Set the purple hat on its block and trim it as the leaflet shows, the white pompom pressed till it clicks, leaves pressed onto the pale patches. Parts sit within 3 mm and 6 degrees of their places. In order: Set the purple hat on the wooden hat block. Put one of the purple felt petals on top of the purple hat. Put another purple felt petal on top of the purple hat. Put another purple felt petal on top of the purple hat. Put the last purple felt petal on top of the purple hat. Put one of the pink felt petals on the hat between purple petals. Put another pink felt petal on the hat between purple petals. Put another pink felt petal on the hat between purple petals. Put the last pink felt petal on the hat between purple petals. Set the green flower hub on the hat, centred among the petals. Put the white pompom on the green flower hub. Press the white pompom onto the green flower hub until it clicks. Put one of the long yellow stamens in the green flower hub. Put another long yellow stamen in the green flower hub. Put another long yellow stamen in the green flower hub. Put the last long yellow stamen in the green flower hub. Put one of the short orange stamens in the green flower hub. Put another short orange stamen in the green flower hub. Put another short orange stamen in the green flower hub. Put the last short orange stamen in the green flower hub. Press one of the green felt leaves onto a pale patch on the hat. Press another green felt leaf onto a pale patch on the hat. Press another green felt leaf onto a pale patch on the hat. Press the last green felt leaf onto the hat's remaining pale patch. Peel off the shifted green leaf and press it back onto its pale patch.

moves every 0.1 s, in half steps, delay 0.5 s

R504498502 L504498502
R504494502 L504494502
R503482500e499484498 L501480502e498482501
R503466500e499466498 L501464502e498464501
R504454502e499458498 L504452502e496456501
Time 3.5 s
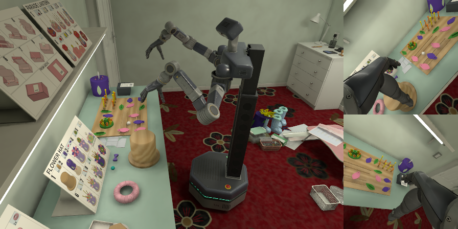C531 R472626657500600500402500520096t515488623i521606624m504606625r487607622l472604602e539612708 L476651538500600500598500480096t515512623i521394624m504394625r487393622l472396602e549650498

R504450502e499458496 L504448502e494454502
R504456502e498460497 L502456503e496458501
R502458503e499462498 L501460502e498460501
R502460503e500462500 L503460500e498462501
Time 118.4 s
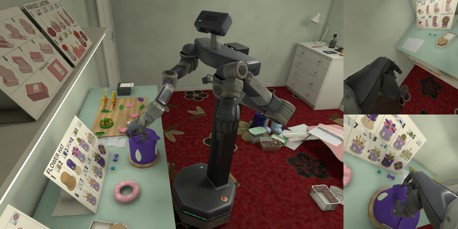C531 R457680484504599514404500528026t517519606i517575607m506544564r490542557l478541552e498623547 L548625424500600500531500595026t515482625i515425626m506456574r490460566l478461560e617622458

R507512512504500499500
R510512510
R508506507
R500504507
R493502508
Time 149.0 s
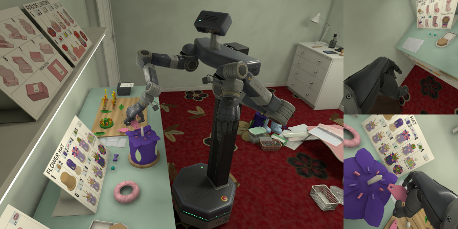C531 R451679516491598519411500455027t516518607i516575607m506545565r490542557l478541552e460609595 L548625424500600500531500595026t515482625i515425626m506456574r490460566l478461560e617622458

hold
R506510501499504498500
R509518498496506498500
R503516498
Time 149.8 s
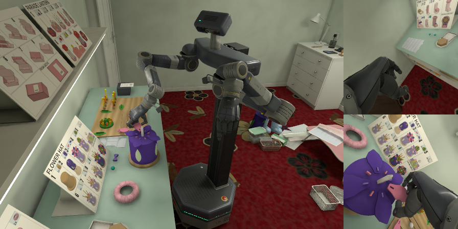C531 R454682515492598518411501454027t516518607i516575607m506545565r490542557l478541552e460611592 L548625424500600500531500595026t515482625i515425626m506456574r490460566l478461560e617622458

R496500505
R495502506
R498502507
R501502504
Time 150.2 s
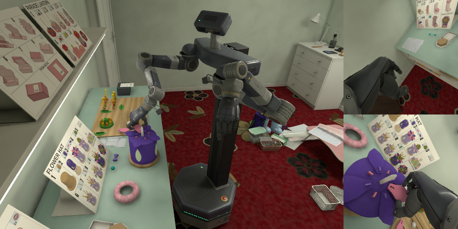C531 R454684514492598517411501455027t516518607i516575607m506545565r490542557l478541552e461612591 L548625424500600500531500595026t515482625i515425626m506456574r490460566l478461560e617622458

R504504502
R501504502
R498506501
R501506502
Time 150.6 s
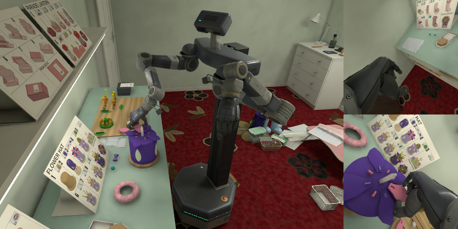C531 R454684515492598517411501455027t516518607i516575607m506545565r490542557l478541552e460612592 L548625424500600500531500595026t515482625i515425626m506456574r490460566l478461560e617622458

R504504502
hold
hold
R501486502
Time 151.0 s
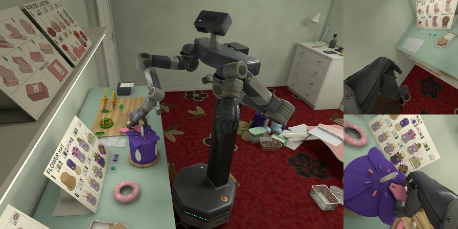C531 R453685515492598517411501455027t516518607i516575607m506545565r490542557l478541552e460613592 L548625424500600500531500595026t515482625i515425626m506456574r490460566l478461560e617622458

R501474502
R502478503
hold
R500498503
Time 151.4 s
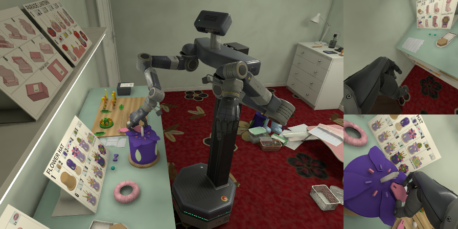C531 R454686515492598517411501455027t516518607i516575607m506545565r490542557l478541552e460613592 L547625424500600500531500595026t515482625i515425626m506456574r490460566l478461560e617622458

hold
hold
hold
hold
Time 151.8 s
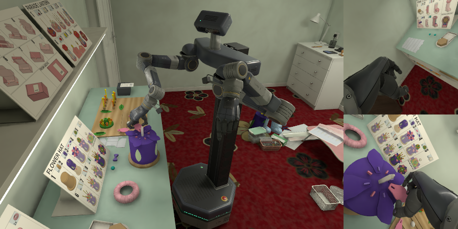C531 R454682515492598517411501455027t516518607i516575607m506545565r490542557l478541552e460611592 L548625424500600500531500595026t515482625i515425626m506456574r490460566l478461560e617622458

R501498504
hold
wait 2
R504500499512500506500e510492473
R505502496522498513500
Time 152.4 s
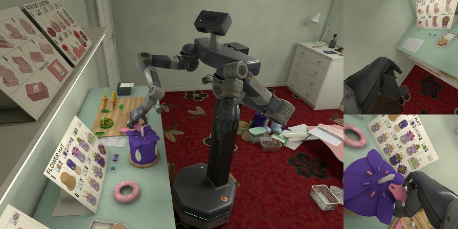C531 R454682515492598517411501455027t516518607i516575607m506545565r490542557l478541552e460611592 L548625424500600500531500595026t515482625i515425626m506456574r490460566l478461560e617622458

R504504495517498510500
R499504498
R502502506
R507502510
R503502508
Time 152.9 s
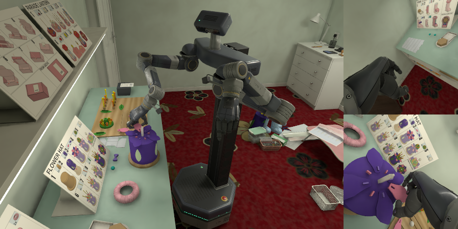C531 R454682515489597523411501455027t516518607i516575607m506545565r490542557l478541552e462610587 L547625424500600500531500595026t515482625i515425626m506456574r490460566l478461560e617622458

R498502504
R496502505
hold
R501502504
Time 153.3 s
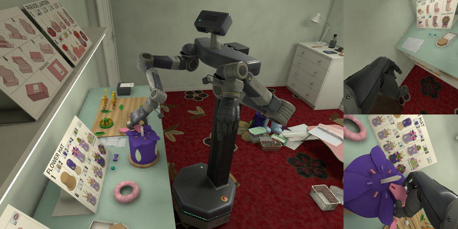C531 R454683515486595528411501454027t516518607i516575607m506545565r490542557l478541552e463611585 L548625424500600500531500595026t515482625i515425626m506456574r490460566l478461560e617622458

R502504503
R502504503
R501504502
R500506500
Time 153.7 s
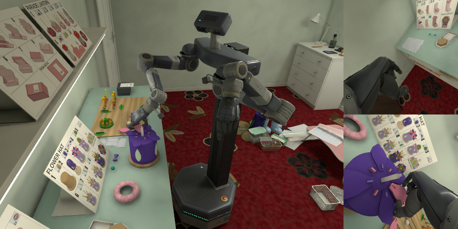C531 R454684515486595528411501454027t516519607i516575607m506545565r490542557l478541552e462611586 L548625424500600500531500595026t515482625i515425626m506456574r490460566l478461560e617622458

R501504502
R502502503
hold
hold
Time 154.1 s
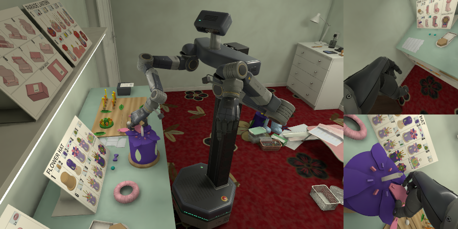C531 R454685516486595528411501454027t516519607i516575607m506545565r490542557l478541552e462612586 L547625424500600500531500595026t515482625i515425626m506456574r490460566l478461560e617622458

hold
R501498502i500497499
R501496502t500501500i500499500
R501494502t500499500i500501500
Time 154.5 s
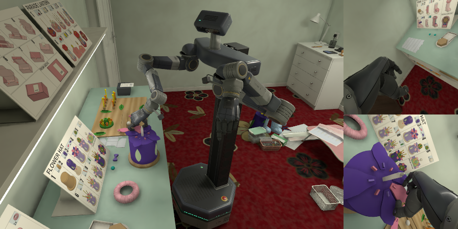C531 R454686515486595528411500454027t516519606i516575607m506545565r490542557l478541552e462612586 L548625424500600500531500595026t515482625i515425626m506456574r490460566l478461560e617622458

R501492502t499498500i500502500
R504486499t500497501i500503500e504488495
R502480499500498500500t499496502i499504502m500499504r500500503l500499503
R479482515497482500500t500496504i499504504m500500506r500499504
R456490538495462496500i499503504m500500506
R446506569492444493500t500498502m500500505l500500502e471492636
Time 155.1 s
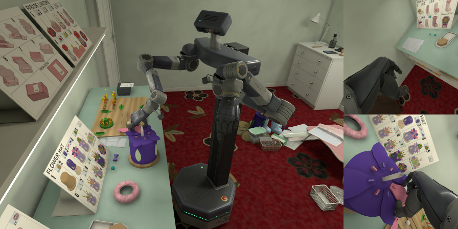C531 R454685515486595528411501454027t516518607i516576608m506545565r490542557l478541552e462612586 L547625424500600500531500595026t515482625i515425626m506456574r490460566l478461560e617622458

R450520594491434492500r500500502e482496667
R467536606493428490500m500499502l500500502e501504673
R487546604494428492500r500500502e518506653
R502542578494442492500m500500501r500500502l501500502e522496601
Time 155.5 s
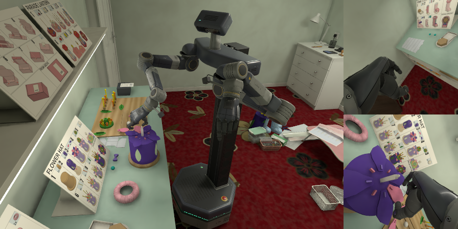C531 R451682517484595526416500445034t515514610i515581611m506544570r490541561l478540555e460609595 L548625424499600500531500595026t515482625i515425626m506456574r490460566l478461560e617622458

R509534553495458494500r500500502e518480551
R509530546498466494500r500500502
R508530544499468496500l500499501
R510534547499466496500r500499501e514554557
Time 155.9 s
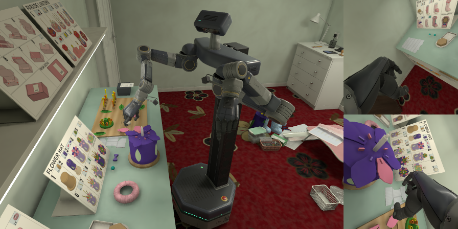C531 R441687533481597514448502415035t515512611i515581612m506544573r490541562l478540556e458609623 L547625425500600500531500595026t515482625i515425626m506456574r490460566l478461560e617622458

R518540549500460493500e522606573
R524542547500458493500e531628566
R528542544501456494500e536614548
R530544540501456494500
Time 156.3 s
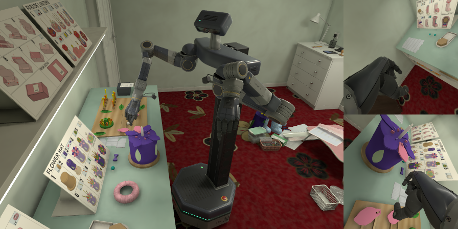C531 R442696548482598503485500401035t515512611i515581612m506544574r490541565l479540558e463607641 L548625424499600500531500595026t515482625i515425626m506456574r490460566l478461560e617622458

R528538531501462494500
R517522517502478499500
hold
hold
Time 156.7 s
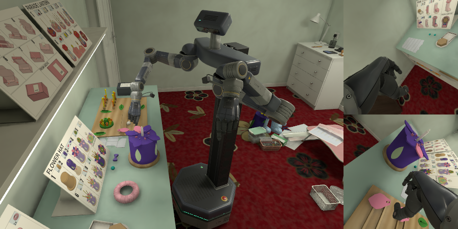C531 R446705558487599498514500401035t515512611i515581612m506544574r490540566l478539559e469631655 L547625425500600500531500595026t515482625i515425626m506456574r490460566l478461560e617622458

R498518501499498498500
R496536501
R496538501499500498500
R498532501t501503497i501497496e501518492
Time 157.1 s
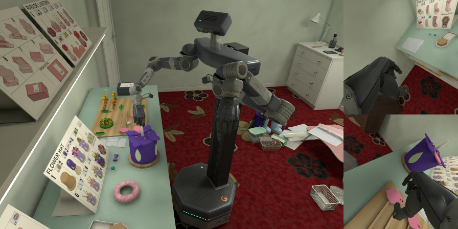C531 R451712563490599496536500407035t515512611i515581612m506544574r490540566l478539559e472638657 L547625424500600500531500595026t515482625i515425626m506456574r490460566l478461560e617622458

R500520500t500503500i501497500m500500499e500510493
R500506500t501503497i501497497m500499500e499504496
R501502502t500501500i500499499m500499500e499500498
R501504502t500503499i500497498m500500498r500501498l501500498
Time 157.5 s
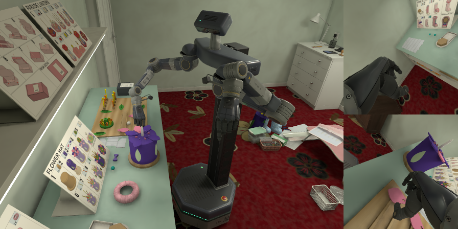C531 R451716563491599495537499407035t515512611i515581612m506544574r490540566l478539559e472641656 L548625424500600500531500595026t515482625i515425626m506456574r490460566l478461560e617622458

Rt500503500i500497499m500500497r500500497
Rm500500497l501501497
Rt500504498i501496498m500500497r500500497
Rt500504498m500500497r500500497l500500498
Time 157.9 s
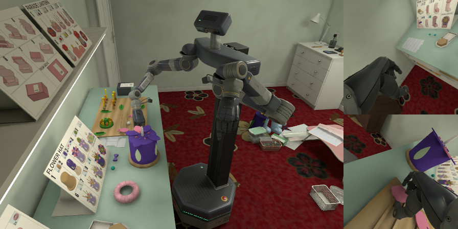C531 R450721563491600495537499407031t516515609i516578610m506544574r490540566l478539559e472644654 L547625424500600500531500595026t515482625i515425626m506456574r490460566l478461560e617622458

Rm500500497r500500497l500500498
R501498502t500505499i500496500m500500497r500500497l500500498
R501494502m500500497l500501498
R501488502t501504499r499501498
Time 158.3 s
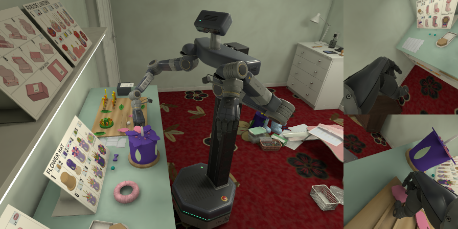C531 R450721563491599495537499407027t516517608i516575608m506543571r490540563l479539557e472644654 L548625424500600500531500595026t515482625i515425626m506456574r490460566l478461560e617622458

R501486502m500501498l500501499
R501480502
R502458499499498498500i501496498r500501499l500501499
R504432495502498496500e487460499
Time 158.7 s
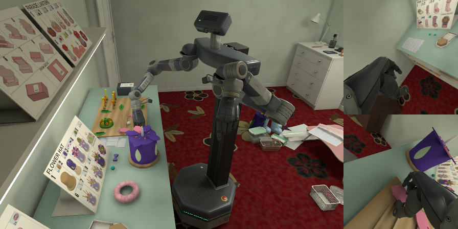C531 R450721563491600495537499407026t516518607i516574607m506543567r491540559l479540554e472644654 L547625424500600500531500595026t515482625i515425626m506456574r490460566l478461560e617622458

R510406483504496495500e478438494
R518390467502496493500e472434479
R527392448504496492500e468440464
R534402431504494492500e464448444
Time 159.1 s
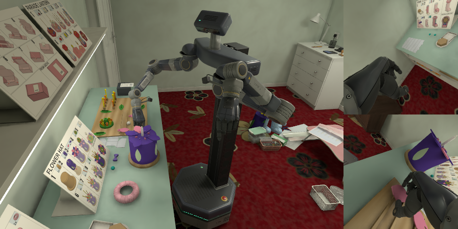C531 R450717563491600495537499407026t517519607i516575608m506544565r490541558l478541553e472642655 L547625424500600500531500595026t515482625i515425626m506456574r490460566l478461560e617622458

R542418415504494492500e462452428
R546432407504496492500e466458416
R551448401504496492500e469468404
R553464394504496492500e476480396
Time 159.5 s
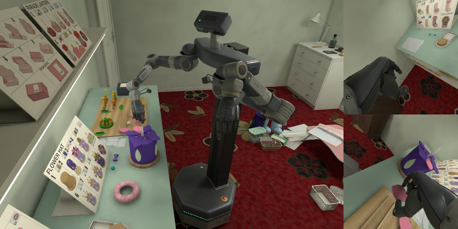C531 R453695557496600497539499408026t517519607i516575608m506544565r490542557l478542552e466628651 L547625424500600500531500595026t515482625i515425626m506456574r490460566l478461560e617622458

R554482391502496493500e484492383
R553498394502496493500e493506389
R543518416502496493500e500514406
R528534447e503524436
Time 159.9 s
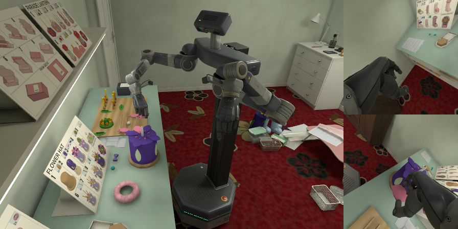C531 R461680540501600500543500410026t517519607i516575608m506544565r490542557l478542552e460620638 L547625424500600500531500595026t515482625i515425626m506456574r490460566l478461560e617622458

R513524478499500498500e504518468
R503508498
R501500504
hold
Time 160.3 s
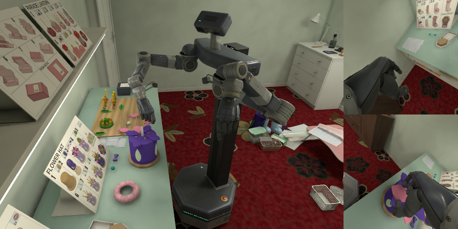C531 R475675513508600505546501411026t517519607i516575608m506544565r490542557l478542552e457618608 L547625424500600500531500595026t515482625i515425626m506456574r490460566l478461560e617622458

R501500502498498501500
R498508501493496510500
R496516501490496520500
R496514505492498516500
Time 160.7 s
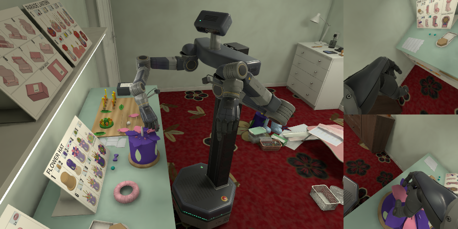C531 R477680508509599505547500412026t517519607i516575608m506544565r490542557l478542552e457620604 L547625424500600500531500595026t515482625i515425626m506456574r490460566l478461560e617622458

R498508507
R501504502
R504502495
R504500499
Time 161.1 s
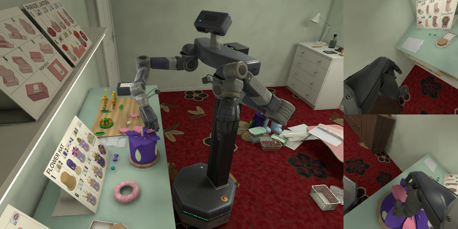C531 R477681508506600503548500412026t517519607i516575608m506544565r490542557l478542552e457620605 L548625424500600500531500595026t515482625i515425626m506456574r490460566l478461560e617622458

R503500508
R504502509
R506502505
R504502502e501496494
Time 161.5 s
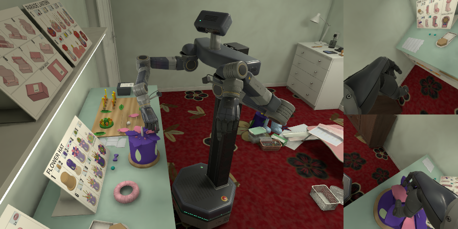C531 R476683508499600499549500413026t517519607i517575608m506544565r490542557l478542552e457620605 L548625424500600500531500595026t515482625i515425626m506456574r490460566l478461560e617622458

R503504500
R501504502500498500500
R499506506
R501504504
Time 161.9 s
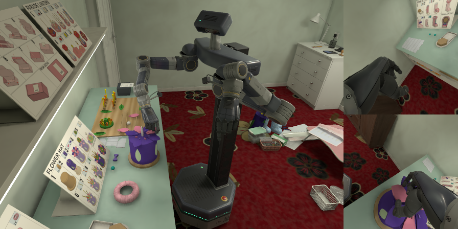C531 R476684508499600499549500413026t517519607i516575608m506544565r490542557l478542552e457621606 L548625424500600500531500595026t515482625i515425626m506456574r490460566l478461560e617622458

R500504503
hold
R501500502
hold
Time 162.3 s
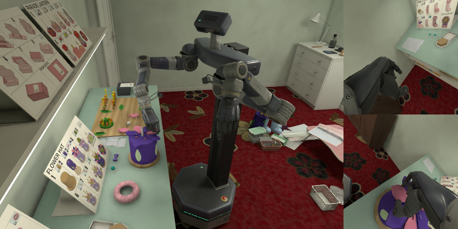C531 R477685508499600499550500413026t517519607i516575608m506544565r490542557l478542552e457621606 L548625424500600500531500595026t515482625i515425626m506456574r490460566l478461560e617622458

hold
Rt499502500r500501500
R502496503t500501500i500499500r500501500
R502494503t500499500i500501500r500499500
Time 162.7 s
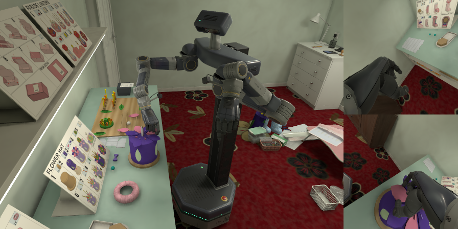C531 R476686508499600499550500413026t517519607i516575608m506544565r490542557l478542552e457621606 L548625424500600500531500595026t515482625i515425626m506456574r490460566l478461560e617622458

R500492503t500498500i500503500r500499500
R500484503t500496501i500504500
R500476507500502500500i499504501m500499504r500500503l501498502
R493464525498506501500t499496504i499504504m500500506r500499504l500499503
R484458549498508501500i499503504m500500506l500500504e498468548
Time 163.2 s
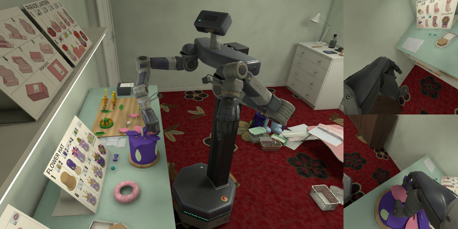C531 R477685508499600499550500413026t516519607i516575608m506544565r490542557l478542552e457621606 L548625424500600500531500595026t515482625i515425626m506456574r490460566l478461560e617622458

R472472583498512501500m500500505l500499503e502470580
R460494611500516503500m500500504r500500502l500500502e510486615
R454512623500516503500r500500502l500500502e520500622
R453520622498516501500m500500501r500500502l500500502e530508619
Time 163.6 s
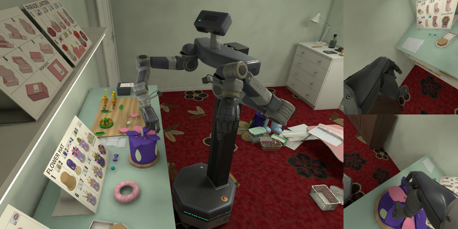C531 R476681509499600500549500413031t516515608i516579608m506544567r490541559l479540553e457620606 L547625424500600500531500595026t515482625i515425626m506456574r490460566l478461560e617622458

R455526618498516501500r500500502e539516610
R456532616501516502500r500500502e547518604
R456536616501518502500r500500502l501500501e554524594
R456538616500516503500e561526589
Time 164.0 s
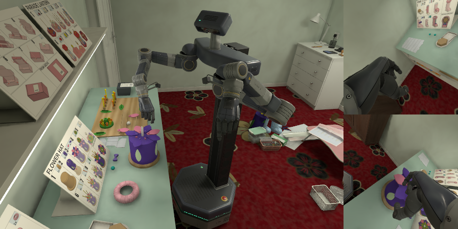C531 R467678532496600498538500407035t516513611i515581612m506544574r490540563l478540557e459614632 L548625424500600500531500595026t515482625i515425626m506456574r490460566l478461560e617622458

R456540616500516503500l501499501e564528577
R455542615502516503500e563526565
R456548612502516503500e563534555
R456550609500518503500e562534547
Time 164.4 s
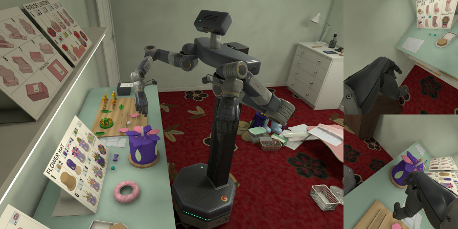C531 R458684555495600498527499404035t516513611i515581612m506544574r490540565l478540559e466617651 L548625424500600500531500595026t515482625i515425626m506456574r490460566l478461560e617622458

R456556609500518503500e556536536
R459558602502516503500e545538524
R468558578502514503500e531536512
R477552554501510502500e518530504
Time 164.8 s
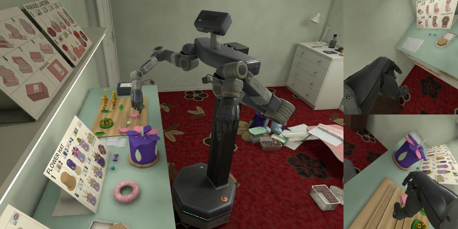C531 R447693581493600499514500401035t516513611i515581612m506544574r490540566l479539560e481623670 L548625424500600500531500595026t515482625i515425626m506456574r490460566l478461560e617622458

R489530528
R498510507501502502500
hold
R503498500
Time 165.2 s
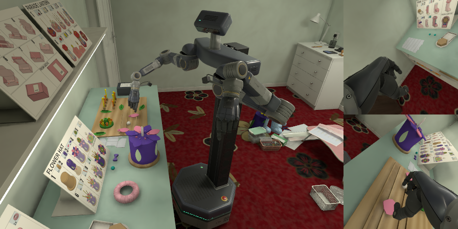C531 R437708605490600500500500400035t516513611i515581612m506544574r490540566l479539560e495634678 L547625425500600500531500595026t515482625i515425626m506456574r490460566l478461560e617622458

hold
Re510528497
R500498500e522560493
Re523568488
